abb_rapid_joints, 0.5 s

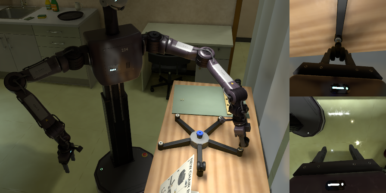R joints 68 79 -119 108 -42 -18 -128, 286 -381 2, 0 0 -100, 86 -50 0, 75. L joints 73 52 -92 51 -58 -10 131, 604 514 107, 23 20 -95, -67 74 0, 41. Torso joints 828. Base. Camera 1352 -314 1127, -77 28 -58, 37 93 -4
T_ROB_R: MoveAbsJ [67.7,79.3,-118.8,108.3,-41.6,-18.1,-127.7], vmax, fine, tool0;
T_ROB_R: g_MoveTo 74.9;
T_ROB_L: MoveAbsJ [73.4,51.7,-92.3,51.4,-57.7,-10.4,131.1], vmax, fine, tool0;
T_ROB_L: g_MoveTo 40.8;
Set_torso [827.9];
Set_base [0.0,0.0,0.0];

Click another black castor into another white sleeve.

T_ROB_L: MoveAbsJ [70.7,49.5,-92.3,47.9,-54.8,-9.5,130.0], vmax, fine, tool0;
T_ROB_L: g_MoveTo 1.3;
Set_base [0.1,0.1,0.0];
